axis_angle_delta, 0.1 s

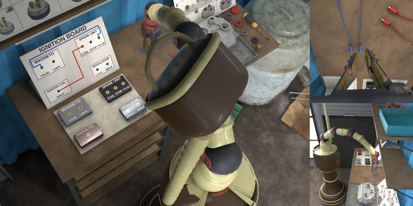R 783 53 76, -2 3 -100, -89 -45 1, 28. Base. Camera -270 424 1619, 42 -19 -89, -25 -96 8

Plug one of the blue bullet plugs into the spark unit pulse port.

position: 0.7 -0.2 0.1; rotation: -0.14 -0.26 0.96 1.8
base: 0.0 0.0 0.0
